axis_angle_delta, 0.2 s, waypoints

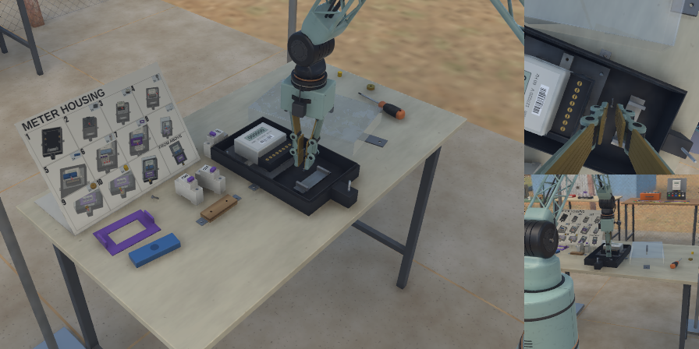R 811 -21 52, 0 0 -100, -97 -23 0, 17. Camera 82 963 966, 52 -58 -62, -74 -67 0

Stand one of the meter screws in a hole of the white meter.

position: 0.0 0.0 -1.0; gripper: 1.7
